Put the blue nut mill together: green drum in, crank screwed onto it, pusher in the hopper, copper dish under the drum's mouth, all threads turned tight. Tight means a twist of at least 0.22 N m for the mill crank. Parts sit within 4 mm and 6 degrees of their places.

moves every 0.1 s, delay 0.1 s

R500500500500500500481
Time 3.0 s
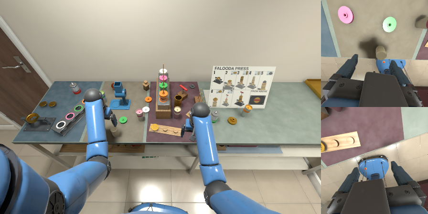C551 R539679345500600500599500484094e547645270 L418679367500600500599500484094e435643292

R504500504502499500500
R511500511506498500500
R522501521511497500500
R534501531516495500500
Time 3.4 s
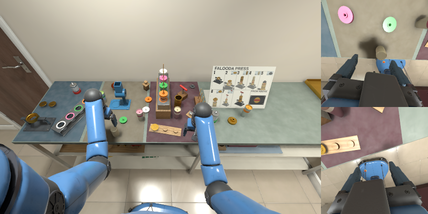C551 R542679349500600506599501486077e548646270 L418679367500600500599500484094e435643292

R542501538518494500500
R547499541519493500500
R549497542520493499500
R549496542520493499500
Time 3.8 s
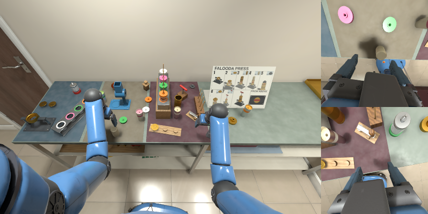C551 R558680363498596529600504495075e553646270 L418679367500600500599500484094e435643292

R547495540520493499500
R546494538519494499500
R539494532516495499500
R528495522512497499500
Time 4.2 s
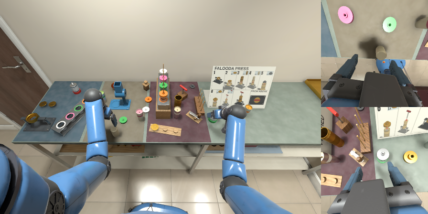C551 R582677383494582557600502507075e561643273 L418679367500600500599500484094e435643292

R515497512507498499500
R505498505503499499500
hold
hold
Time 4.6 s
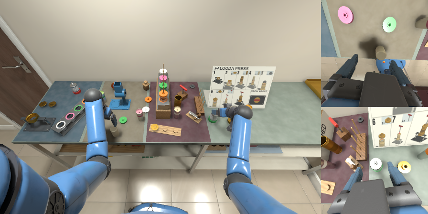C551 R587677387494577564600500510075e565642275 L418679367500600500599500484094e435643292

R500500499
hold
hold
R500504502
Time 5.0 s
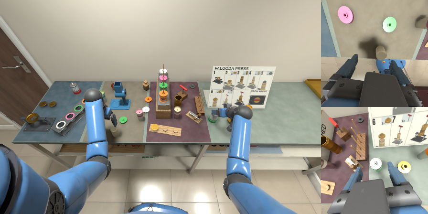C551 R587676387494577564600500510075e565642275 L418679367500600500599500484094e435643292

R500511506
R500518510
R500523512
R499527512
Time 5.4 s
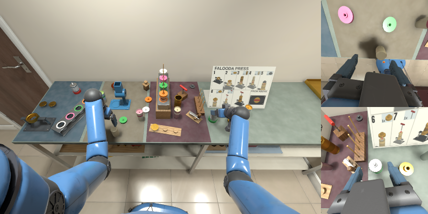C551 R588683391494577564600500510075e565641277 L418679367500600500599500484094e435643292

R499527511
R499524509
R499518507
R499515505
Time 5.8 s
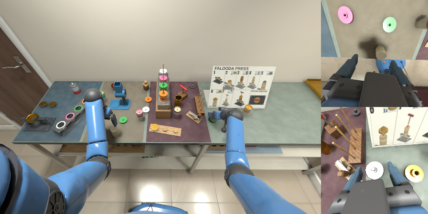C551 R587694395494577564600500510075e566638282 L418679367500600500599500484094e435643292

R500512504500500500460
R500508502500500500460
R500503502500500500460
R500501501
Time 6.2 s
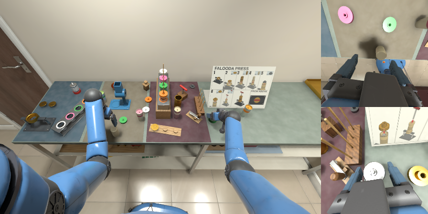C551 R587699397494577564600500510075e567636285 L418679367500600500599500484094e435643292

hold
R500500499500500500460
R500499499500500500490
R500499499500500500490
R500499500500500500490
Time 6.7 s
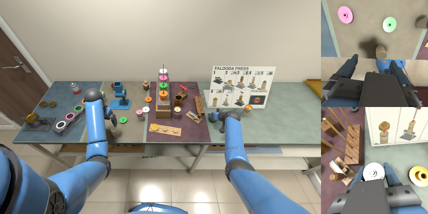C551 R587699397494577564600500510055e567635285 L418679367500600500599500484094e435643292

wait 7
R500499499
hold
hold
R500497500 L501499499500500500486
R500490499 L506500500502502499500
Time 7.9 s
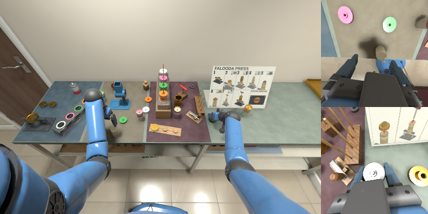C551 R587699397494577564600500510055e567635285 L418679367500600500599500484094e435643292

R500481497 L512500502505504497500
R499471489500500501500 L521501503509507494500
R496465481499500503500 L530502503513510492500
R481469475494500509500 L540501502515513490500
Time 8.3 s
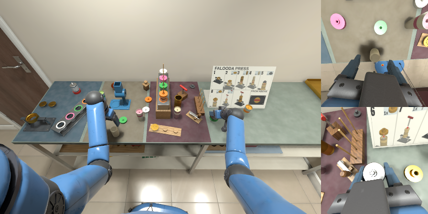C551 R586689394493577563600501510055e566638281 L425680368507599510597496475080e436645288

R464475473490500516500 L547499502516515488500
R451481476488500521500 L551499502516516486500
R445485481487500523500 L552500502515517485500
R441488486488500523500 L553500503515517485500
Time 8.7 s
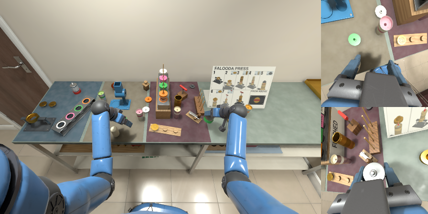C551 R570679384473581552596527507055e563641277 L446680369530591528587487452080e440649278

R439490491489501523500 L554500503516517486500
R438492495489501523500 L554500502516517486500
R439492498489500523500 L553499502516517485500
R439493500490500523500 L553499503516516485500
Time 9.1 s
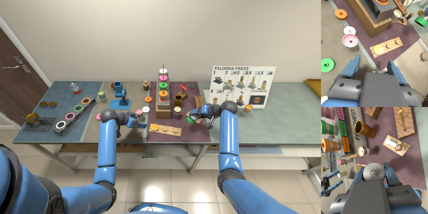C551 R547675380450576541584555500055e560641278 L467680370553577536570484430080e443651270

R440494502490501522500 L552500503516515486500
R444495503491502520500 L546501503515514488500
R451495503492502517500 L538501502512511489500
R464495502494501512500 L527500501509508492500
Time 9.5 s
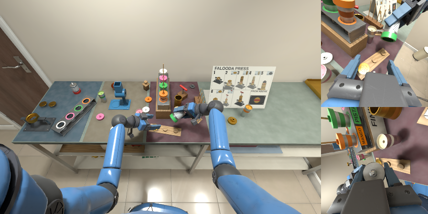C551 R519673381427560531560579487055e556639282 L492680371577552536547492412080e445651269

R477496501496500508500 L517500501506505495500
R489498500498500505500 L508500500
hold
L501499500
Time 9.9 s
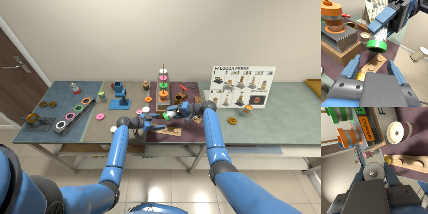C551 R510671381421554528551584483055e553637285 L498680371582545535541495409080e445651271

L500499500
hold
hold
L505497503501501500500
L510495505501502500500
